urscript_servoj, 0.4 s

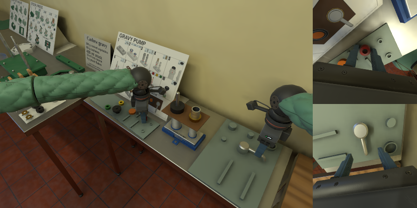R joints -51 112 35 93 103 -71 -44, 742 -647 79, 0 0 -100, 86 -50 0, 65. L joints 86 3 -93 67 87 -84 -17, 873 -201 23, 0 0 -100, -99 -16 0, 32. Torso joints 582. Base. Camera 310 -368 637, 72 14 -68, 16 -99 -3
servoj([-0.8961, 1.9548, 0.6144, 1.6172, 1.7946, -1.2446, -0.7655]) # right
rq_move(105) # right
servoj([1.4928, 0.0546, -1.6290, 1.1644, 1.5187, -1.4736, -0.2960]) # left
rq_move(181) # left
set_torso([0.582])
set_base([0.000, 0.000, 0.0000])

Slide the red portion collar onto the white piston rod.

servoj([1.5013, 0.0541, -1.6214, 1.1658, 1.5236, -1.4857, -0.2953]) # left
rq_move(206) # left
set_base([0.000, 0.000, -0.0003])
